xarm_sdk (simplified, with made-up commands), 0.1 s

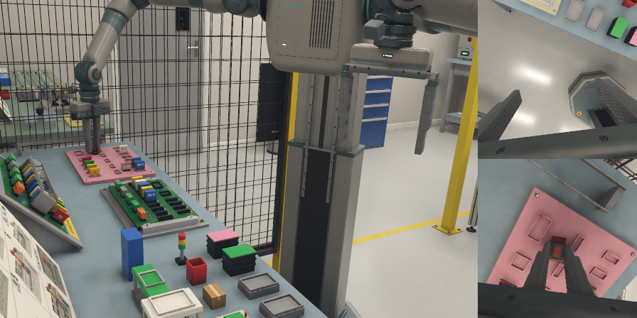R 294 -697 34, 0 0 -100, -99 14 0, 23. L 542 333 299, 0 0 -100, 0 -100 0, 128. Base. Camera 1381 531 514, -82 -48 -30, -52 86 4
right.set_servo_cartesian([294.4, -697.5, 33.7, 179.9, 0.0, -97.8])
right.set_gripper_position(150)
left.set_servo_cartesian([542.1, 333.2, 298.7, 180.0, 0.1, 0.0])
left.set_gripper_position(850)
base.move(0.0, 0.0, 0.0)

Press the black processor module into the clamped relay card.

right.set_servo_cartesian([294.4, -697.5, 33.8, 179.9, 0.0, -97.8])
right.set_gripper_position(0)
left.set_servo_cartesian([542.0, 333.1, 298.8, 179.9, 0.2, 0.0])
base.move(0.0, -0.2, 0.0)
